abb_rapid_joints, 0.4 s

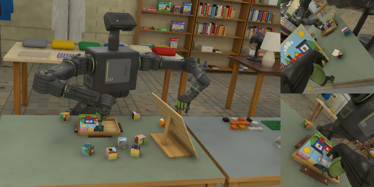R joints 86 54 -102 115 128 -85 -107, 265 -180 58, -14 11 -98, -93 34 17, 24, tips 15 19 125, 15 72 126, 7 44 69, -10 41 61, -22 40 55. L joints 80 78 -83 108 122 -74 -70, 366 294 104, -1 0 -100, 9 100 0, 34, tips 15 -13 124, 15 -80 125, 6 -44 74, -10 -40 66, -21 -39 59. Torso joints 323. Base. Camera 1544 -841 742, -77 54 -33, 54 83 11
T_ROB_R: MoveAbsJ [86.0,54.0,-102.2,114.7,128.0,-84.5,-106.9], vmax, fine, tool0;
T_ROB_R: g_MoveTo 23.6;
T_ROB_R: Set_thumb [14.7,19.5,124.6];
T_ROB_R: Set_index [15.1,72.5,125.6];
T_ROB_R: Set_middle [6.5,43.6,68.5];
T_ROB_R: Set_ring [-9.9,40.9,61.2];
T_ROB_R: Set_little [-21.7,40.5,55.1];
T_ROB_L: MoveAbsJ [80.2,77.6,-82.6,107.7,121.9,-74.3,-70.3], vmax, fine, tool0;
T_ROB_L: g_MoveTo 34.0;
T_ROB_L: Set_thumb [14.9,-12.9,124.4];
T_ROB_L: Set_index [14.8,-80.0,125.4];
T_ROB_L: Set_middle [6.0,-43.7,74.3];
T_ROB_L: Set_ring [-9.5,-39.9,65.7];
T_ROB_L: Set_little [-21.5,-39.3,59.1];
Set_torso [323.3];
Set_base [0.0,0.0,0.0];

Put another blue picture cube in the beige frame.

T_ROB_R: MoveAbsJ [90.8,54.7,-101.3,114.4,131.4,-84.3,-102.2], vmax, fine, tool0;
T_ROB_R: g_MoveTo 35.0;
T_ROB_R: Set_thumb [14.7,11.8,124.6];
T_ROB_R: Set_index [15.1,81.3,125.6];
T_ROB_R: Set_middle [6.5,43.6,72.5];
T_ROB_R: Set_ring [-9.9,39.9,64.2];
T_ROB_R: Set_little [-21.7,40.5,57.1];
T_ROB_L: MoveAbsJ [80.3,77.6,-82.5,107.7,122.0,-74.5,-70.1], vmax, fine, tool0;
T_ROB_L: g_MoveTo 33.8;
T_ROB_L: Set_thumb [14.8,-12.3,124.4];
T_ROB_L: Set_index [14.9,-80.1,125.4];
T_ROB_L: Set_middle [6.0,-43.7,74.4];
T_ROB_L: Set_little [-21.3,-39.3,58.5];
Set_torso [322.0];
